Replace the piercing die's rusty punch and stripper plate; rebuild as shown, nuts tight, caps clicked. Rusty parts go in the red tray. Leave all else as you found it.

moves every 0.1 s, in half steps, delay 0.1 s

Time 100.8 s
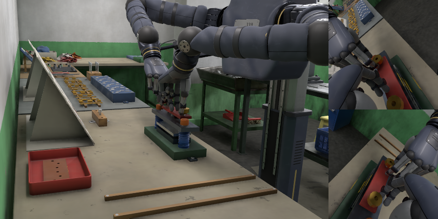C514 R504560528501600499536499407034t515524624i524576626m507570625r490540566l478539560e476484622 L516560500500600500537500407033t513478625i524431625m506430625r490460566l479461560e586508430

R558502523i500490499e502486496 L540498516t504498500
R541500493i499489499 L522500500t510498501
R520500462i500497500m500493498 L499500481t514495500
R492500460i500502500m500497499 L490500478t510493499
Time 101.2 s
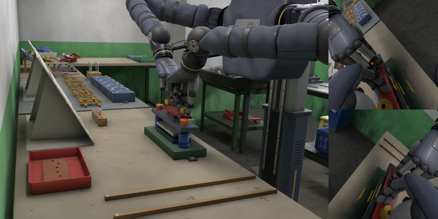C514 R513560527500600500537500407030t515524624i523567625m507571626r490540566l478539560e476481619 L521560500500600500537500407034t514479625i524431625m506430625r490460566l479461560e589507429

R470502474m500499500 Lt501498500
R463500482m500501500 Lt497501500
R463498485m499503501 L502500503
R461498507t496507500
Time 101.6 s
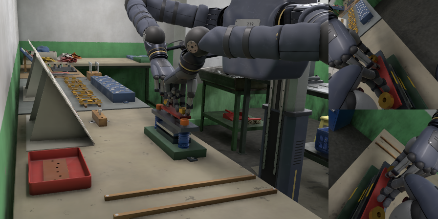C514 R508560523500600500537500407035t516519625i524569625m507567625r490540566l478539560e475482615 L520560498500600500538500407029t516476624i524431625m506432625r490460566l479461560e590507429

R468500534t499506499e504504548
R500500539t500501500
R535498529
R551500525
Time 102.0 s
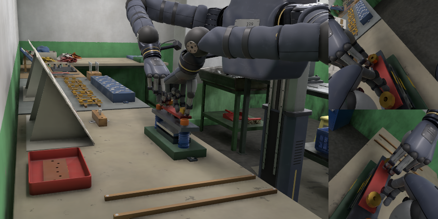C514 R505559528500600499536499407033t514525624i523576626m506570626r490540566l478539560e476483622 L520560498500600500537500407031t515476624i524431625m506430625r490460566l479461560e590507429

R546502521i500491499 L501498502
R516502499i500493499m501494498e500492486 L499498503
R482502474i500499500m500493498e497496471
R479502473m500494498
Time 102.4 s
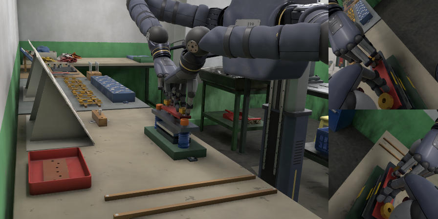C514 R511560529500600500537500407031t514524624i524568625m507573626r490540566l478539560e476481621 L520560498500600500537500407031t515476624i524431625m506430625r490460566l479461560e590507429

Rm500495499
Rm500500501
R503498501i500501500m500502501
hold
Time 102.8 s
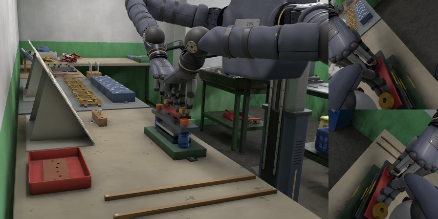C514 R509560526500600500537500407030t514524624i524569625m506568625r490540566l478539560e475481618 L520560498500600500537500407031t515476624i524431625m506430625r490460566l479461560e590507429

hold
Rt501505500i500496500m500495500 L499502498t500496500i500505500m500505500
R500502500
Rt500505500i500496500m500494500 Lt500496500i500505500m500505500
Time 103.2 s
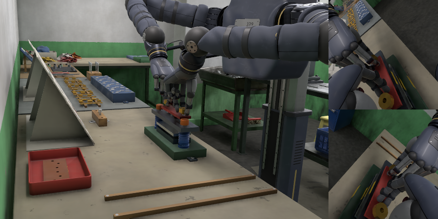C514 R509560526500600500537500407026t515526624i524568625m506567626r490540566l478539560e475481618 L520560498500600500537500407027t515475624i524433625m506433625r490460566l479461560e590507429

Rt500499500i500496500m500494500 L501500502t500496500i500505500m500505500
R500500500t500499500i500496501m500499500 Lt500501500i500501500m500505500
Rt500502500i500501500m500498499 Lt500499500i500502500m500501500
Rt501510498i499497499m500495498r500500499l501500499 Lt501491498i499505498m500503498r500500499l500500499
Rt502518495i499493497m499491496r500500497l501500497 Lt501483495i499509497m500506496r500500497l501500497
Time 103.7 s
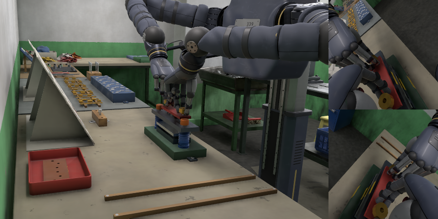C514 R509560526500600500537500407023t515526625i524565626m506564626r490540566l478539560e475481618 L520560498500600500537500407023t515474624i524436626m506437626r490460566l479461560e590507429

Rt502519494i499491497m499490496 Lt502478493i498511496m500510496
Rt502519494i499490497m499489496r500500497l501500497 Lr500500497l501499497
R500496500r500500497l501500497 L500498500i498511497r500500497l501500497
R500494500m500490496r500500497 L500494500l500500498
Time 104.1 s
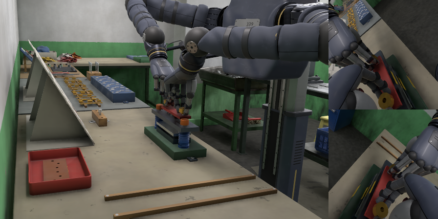C514 R509560526500600500537500407019t515529624i524564625m506562625r490540563l479539557e475482618 L520560498500600500537500407019t515471624i524437625m507438625r490460563l479461557e590507429

R500490500t502519494r500500497l500500498 L500490500m499509496r500500497l500500498
R500484500t502521493i498490497m500489495r500500497l500500498 L501486502
R501478502l500501498 L501478502t503480494i498512496r500500497l500499498
R502478503r500501498 L501472502
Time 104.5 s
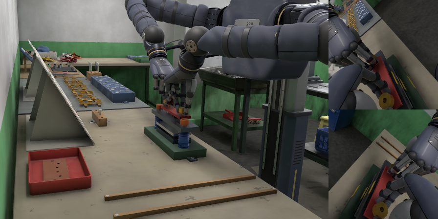C514 R508559526501600500537500407019t515530624i524564625m506562626r490540559l479539554e476481618 L520559498501600500537500407019t515471624i524437626m506437625r491460560l479461554e590507429

R501488502l500501499
R500498500 L500498500r499499499l500499499
Rr499501499l500501499
hold
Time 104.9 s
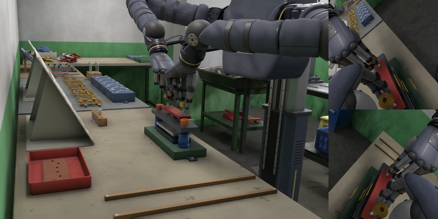C514 R508556526500600500537500407019t515530624i524564625m506562625r491541558l479540552e476480619 L520556498500600500537500407019t515471624i524437626m506438625r490460558l479460552e590506429

Lr500499499l500499499
Rr500501499l500501499
R503498501
L501498502r500498499
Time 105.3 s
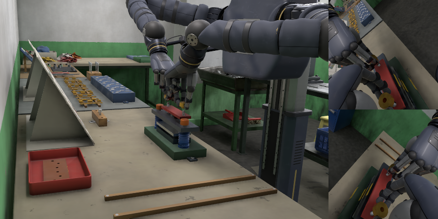C514 R509556526500600500537500407019t515530624i524564625m506562625r490541557l478541551e476480619 L520556498500600500537500407019t515471624i524437626m506438625r490459556l478458551e590506429

hold
hold
L502500499
hold
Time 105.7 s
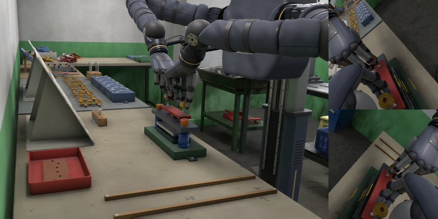C514 R509556526500600500537500407019t515530624i524564625m506562625r490542556l478542551e476480619 L520556498500600500537500407019t515471624i524437626m506438625r490457556l478458551e590506429

R498490504 L499490496
R492472510 L501470487500496500500
R477474526 L502470474500478500500
R454498549 L503490462500448500500e554480490
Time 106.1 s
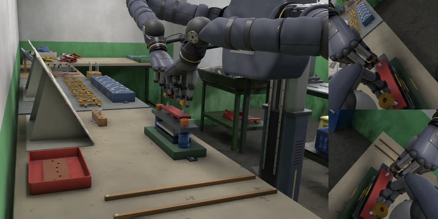C514 R508553527500600500537500407019t515530624i524564625m506562625r490542556l478542551e476479621 L520553497500600500538500408019t515471624i524437626m506438625r490457556l478458551e591505428

R442524564e513530576 L503508452500428500500
R439536566e516534569 L502516443500422500500
R443550561e515538557 L501522438500420500500
R451564553 L502526433500420500500
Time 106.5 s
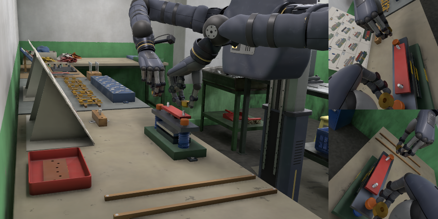C514 R497556540500600500537499407019t515530624i524564625m506562625r490542556l478542551e479485637 L520553486500600500577500436019t515471624i524437626m506438625r490457556l478458551e604502426

R460576544 L502538433500422500500
R466584535 L503556437500422500500
R475584524 L501572446498426501500
R486576512 L500582451497430499500
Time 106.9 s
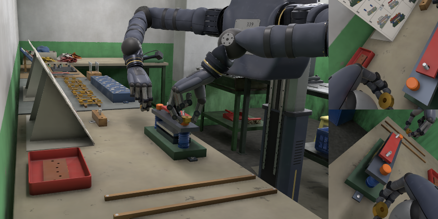C514 R487573550501600500537500407019t515530624i524564625m506562625r490542556l478542551e482495644 L521562472500600501600500492019t515471624i524437626m506438625r490457556l478458551e613504427

R496560505e493518483 L501586463499448498500
R500542500e494510485 L501586477500476500500
R501522497 L503572491
R502508499 L503548498
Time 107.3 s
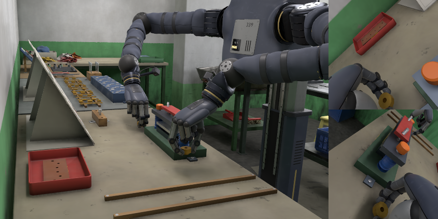C514 R486587552501600500537500407019t515530624i524564625m506562625r490542556l478542551e481500642 L520580463500600501596500529019t515471624i524437626m506438625r490457556l478458551e611512428

L501526502
L501512502
hold
L500500500
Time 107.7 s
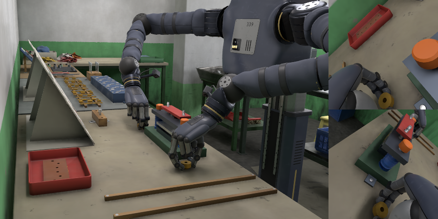C514 R486588552500600500537500407019t515530624i524564625m506562625r490542556l478542551e480501642 L521588463500600500596500529019t515471624i524437626m506438625r490457556l478458551e610515428

Lt502480493i498512496m500508497
hold
Rt500521493r500501500
R498500501
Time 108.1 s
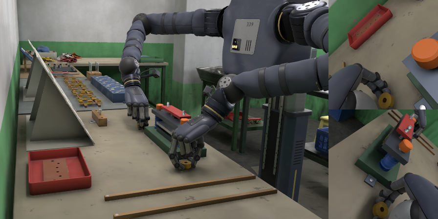C514 R486588552500600500537500407019t515530624i524564625m506562625r490542556l478542551e480501642 L521588463500600500596500529019t515471624i524437626m506438625r490457556l478458551e610516428

L497500499
hold
hold
hold
Rt501511497i499495499m500494498 L500502500t501490497i499506498m500504498
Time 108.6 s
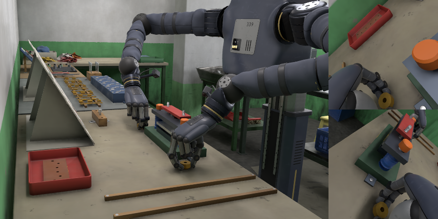C514 R485588552500600500537500407019t514530624i524564625m506562625r490543556l478542551e481501642 L521588463500600500596500529019t515471624i524437626m506438625r490457556l478458551e610516428

R500502500t501500500i500499500m500499500 Lt500501500i500501500m500501500
Rt500498500i500501500m500501500 Lt500501500i500498500m500498500
Rt500498500i500503500m500503500 Lt500502500i500497500m500497500
Rt499497500i500504500m500504500 Lt500502500i500495500m500496500
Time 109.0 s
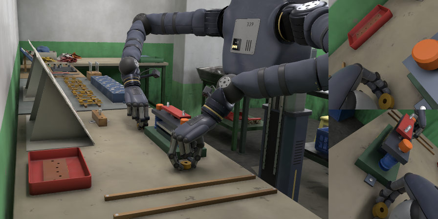C514 R485588552500600500537500407022t514527624i524565625m506563626r490543556l478542551e481501642 L521588463500600500596500529022t515474624i524436625m506437625r490457556l478458551e610516428

R500498500t500493500i500508500m500510500r500499502l500499501 L500498500t500507500i500490500m500491500r500501502l500501501
R500474500t500486500i500510500m500516500r500498504l501498505 L500480500t500508500i500489500r500503503l500500503
R499444498t501490500m500511500r500499503l500499504 L500456500t500504500i500493500m500494500r500502506l500501504
R504416492500508500500t501495500m500504500r500499506l501498504 L505432494i500499500r500501504l501503504
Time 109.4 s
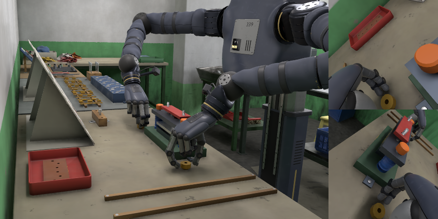C514 R485584551500600500537500407043t514518624i524575625m506577626r490541559l479540554e481500642 L520585463500600500596500529039t515481624i524426625m506428625r490459558l478459553e610515428

R516402484500516500500r500499505l500499504e507446510 L511418485500498500500t500499500l501502505e525460495
R522406472500530500500t500501500r500499505l501499504 L520422472500496500500r500500502e537456497
R528416463500542500500r500500502 L525434463500492500500i500501500r500500502
R532438458502546499500r500500502e495462479 L525446463500492500500r500500502l500500502
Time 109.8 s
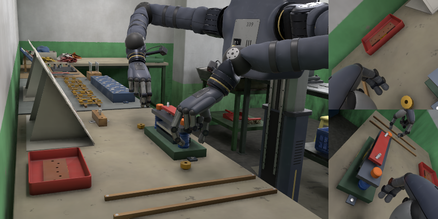C514 R489564547500600500520500402047t515516624i524577625m506578626r490540565l479539559e482489645 L524568459500600500595500531039t515480624i524426625m506427625r490460562l479461558e616507427

R534462457502546499500l500500501e487496467 L522456468500494500500r500500502
R533474456502546499500e480520460 L517460471500496500500r500500502
R533478456500550500500e476528448 L515464475499496498500r500500502
R536482453500560500500e474520423 L514470478499496498500
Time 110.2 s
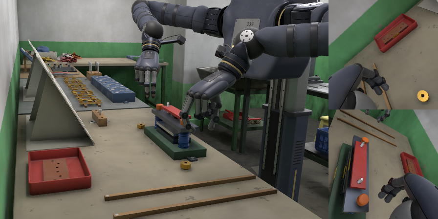C514 R496555537500600501485501401046t515516624i524577625m506578626r490540566l479539560e480486638 L528558451500600500594500535038t515480624i524427625m506427625r490460565l478461560e625502428

R539486447497568499500e475508391 L512476482
R544488438498574501500e480500351 L508484487500498500500
R550488432500580500500e492498323
R550490432500582500500e516500312
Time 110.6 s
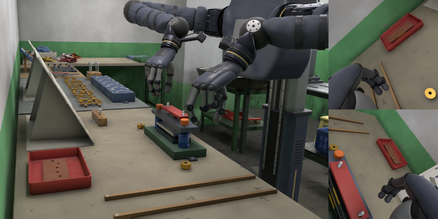C514 R505552525500600500437500422046t515516624i524577625m506578626r490540566l479539560e474489615 L530554448500600499593500537038t515480624i524427625m506427625r490460566l478461560e629500429

R545498442500578500500e532508332
R535528456501554502500e532524378 L500500500
R524560471501528502500e528538420
R511566488502512499500
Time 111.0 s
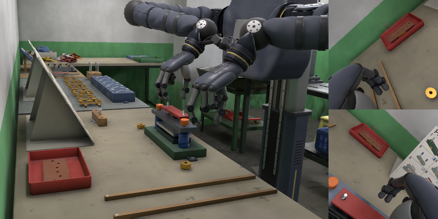C514 R514555513500600500408500460046t515516624i524577625m506578626r490540566l479539560e479491580 L531554448500600500593500537038t515480624i524427625m506427625r490460566l478461560e629500429

R502554499
R501530502500500500500
R502508499
hold
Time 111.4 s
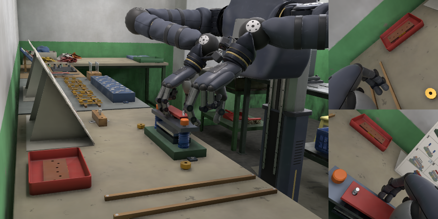C514 R515564512500600500407500463046t515516624i524577625m506578626r490540566l479539560e481498575 L530554448500600499593500537038t515480624i524427625m506427625r490460566l478461560e629500429

hold
R499502503t500504500i500496500m500495500 Lt500496500i500504500m500504500
Rt500505500i500495500 Li500505500
R499502503i500495500m500494500 Lt500496500i500505500m500504500
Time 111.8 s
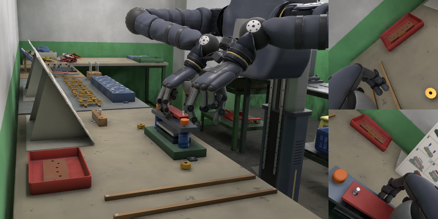C514 R515565512500600500407500463042t515518624i524575625m506575626r490540566l479539560e481498575 L530554448500600500593500537034t515478624i524429625m506429625r490460566l478461560e629500429

Rt500504500i500495500m500494500 Lt500496500m500503500
R500500500t500504500i500495500m500494500 Lt500494499i500503499m500503499l501500499
Rt500504500i500499500m500500499 Lt500499500i500501500m500501500l501500500
Rt500506499i500497499m500496498r500500499 Lt501494499i500504499m500503499r500500499l500500499
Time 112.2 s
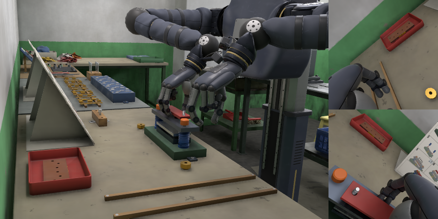C514 R514565512500600500407500463034t515522625i524570626m506570626r490540566l479539560e480499575 L530554448500600500593500537024t515473624i524434625m506433624r490460566l479461559e629500429

Rt502519495i499491497m500490496r500500497l500501498 Lt501485496i499508498m500507498r500500497l500500498
Rt503530490i498484495m499484494l501500497 Lt500498500i500501500m500501500r499500500l500500499
R500498500t503532488i498483495m499483493r500500497l501500497 Lt499506502i500496502m500497502r500500501l500500501
R500486500t503532488i498482495m499482493r500500497l501501497 Li501494502m500495502r500500502
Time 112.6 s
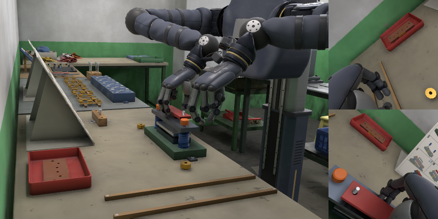C514 R514565512500600500407500463030t515524624i523569625m506569625r490540564l479539557e480499575 L530554448500600500593500537014t516466622i523437624m506436624r490460565l479461558e629500429

R500472500r500500497l501500497
R501464502r500500497l500500498 Lt500502500
R498458504i498483495m500483494r500500497l500500498 L499500506
R483456517500498500500 L494500523
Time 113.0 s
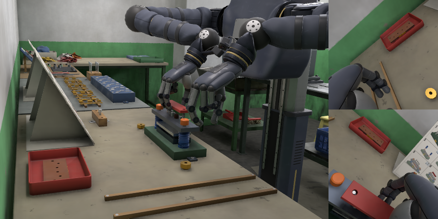C514 R515559512500600500407500463030t515524624i524569625m506569625r491540560l479539554e480496576 L530554448500600500593500537025t515473624i524433626m506432625r490460566l478461560e629500429

R468458534500494500500r500501498l500501498e479466558 L490500546
R451474553500486500500e474472589 L484498572
R437490568500480500500e474484617 L479498590500500500500
R431498572500480500500r499501499l500501499e480492633 L477498596
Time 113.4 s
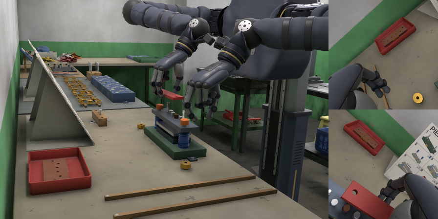C514 R506552521500600500410500456030t515524624i524569625m507569625r491541558l479540552e476490588 L528554460500600500593500537026t515473624i524433626m506432625r490460566l478461560e622502427

R430500575500482500500e492496639 L479500597
R432498571500480500500e504500643 L480500594
R432500571500480500500r500501499l500501499e519500640 L482500593
R431500572500482500500e531502637 L482500593
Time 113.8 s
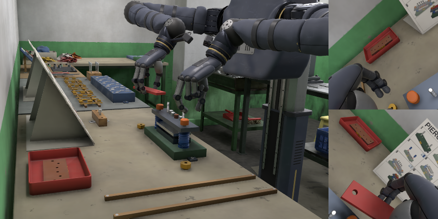C514 R491553537500600500418500443030t515524624i524569625m507569625r490541557l478541551e474489619 L523554481500600500593500537026t515473624i524433626m506432625r490460566l478461560e601505427

R433498573500482500500e540504632 L481500589
R434498570500482500500e546506616 L486500571
R437500568500482500500e550506601 L490500548
R451500553500486500500e542506571 L496500522
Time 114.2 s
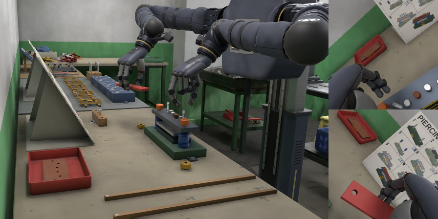C514 R476553553500600500427500432030t515524624i524569625m507569625r490542556l478542551e483491647 L519554499500600499593500537026t515473624i524433626m506432625r490460566l478461560e578508433

R466498535498490501500e531506544 L501500504
R483496514
R495496503
hold
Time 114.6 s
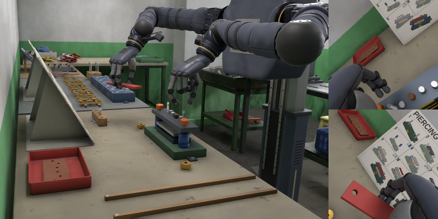C514 R470553560500600499431499427030t515524624i524569625m507569625r490542556l478542551e490492658 L519554500500600500593500537026t515473624i524433626m506432625r490460566l478461560e574509435

hold
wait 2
R502498499
R503498498
hold
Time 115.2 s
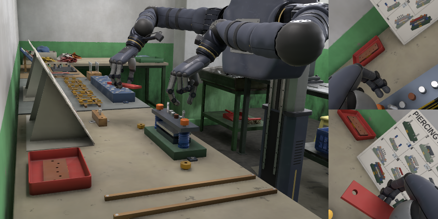C514 R470553560500600499431500427030t515524624i524569625m507569625r490542556l478542551e490492658 L519554500500600500593500537026t515473624i524433626m506432625r490460566l478461560e574509435

hold
hold
L490506524
L479514544
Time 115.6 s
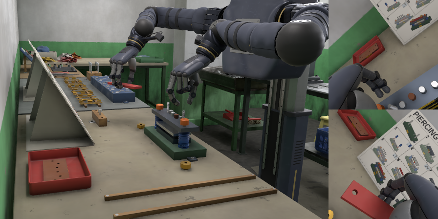C514 R470553560500600500431500427030t515524624i524569625m507569625r490542556l478542551e490492658 L519554501500600500593500537026t515473624i524433626m506432625r490460566l478461560e574509435

L480532541
L488548528e473526521
L497546514
L501534502
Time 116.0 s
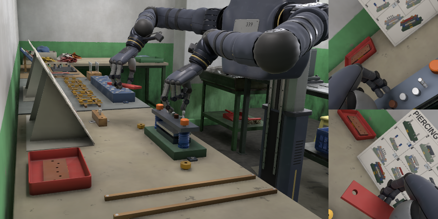C514 R470554560500600499431500427030t515524624i524569625m507569625r490542556l478542551e490492658 L515562509501600500593500537026t515474624i524433626m506432625r490460566l478461560e565514441

L502518499
L500506500
hold
hold
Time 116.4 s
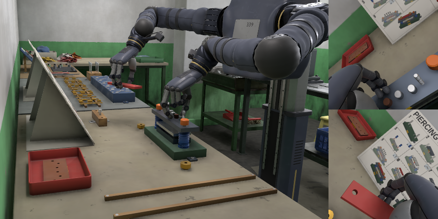C514 R470553560500600499431500427030t515524624i524569625m507569625r490542556l478542551e490492658 L515566509500600500593500537026t515474624i524433626m506432625r490460566l478461560e565517441

hold
hold
hold
L502498499
hold
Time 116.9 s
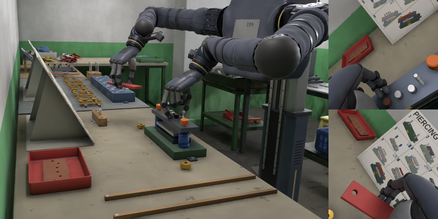C514 R470553560500600499431500427030t515524624i524569625m507569625r490542556l478542551e490492658 L515566509500600500593500537026t515474624i524433626m506432625r490460566l478461560e565517441

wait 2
L501500502t500495500i500506500m500505500
L501502502
Lt500495500i500507500m500505500
Lt500496500i500507500m500505500
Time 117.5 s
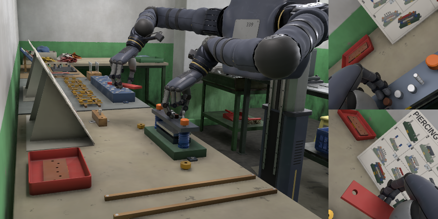C514 R470553560500600499431500427030t515524624i524569625m507569625r490542556l478542551e490492658 L515566509500600500593500537017t515469624i524438626m506437625r490460566l478461560e565517441

L502500499t500496500i500507500m500505500
Lt500496500i499507499m500505500
Lt500498500i499504499m500506500
Lt500501500i499502499m500506500
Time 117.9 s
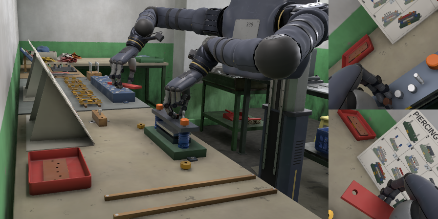C514 R470553560500600499431500427030t515524624i524569625m507569625r490542556l478542551e490492658 L515566509500600500593500537008t515466625i524444626m506442626r490460566l478461560e565517441

Lt501497499i499503499m500501499
Lt501491498i499505499m500502498r500500499l500500499
Lt502486496i499506498m500503497r500500497l501500497
L500498500t501488497i499507498
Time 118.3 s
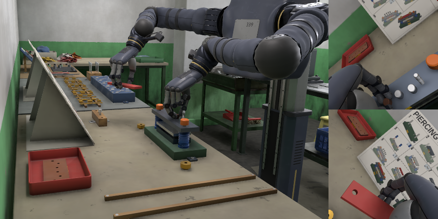C514 R470553560500600499431500427030t515524624i524569625m507569625r490542556l478542551e490492658 L515566509500600500593500537006t515466625i524445626m506444625r490460565l478461559e565517441

L500482500m500505498r500500497l501499497
L500466500t502489497i498508497r500500497l501499497
L503456501
L503448501t502488496r500500497l500500498e492464496
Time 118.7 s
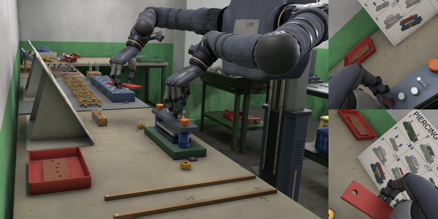C514 R470553560500600499431500427030t515524624i524569625m507569625r490542556l478542551e490492658 L515561509500600500593500537005t514465625i524446626m507444625r490460561l479460555e565515441

L500432500
L494422495r500499497l500500498
L475438471500498500500
L454466444500494500500m499506497l500499498
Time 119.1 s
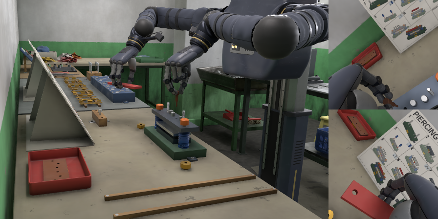C514 R470553560500600499431500427030t515524624i524569625m507569625r490542556l478542551e490492658 L514546507500600500593500537005t514465624i524446626m507444625r490459558l479460553e563506440

R502498499 L440496427502492499500t503487496r499499498
L434516419500492500500
L433526417500490500500t503486496i498508497r500499499l500499499e525508487
L434528419501490502500t503485495i498509497m500506497r500498499e517506493
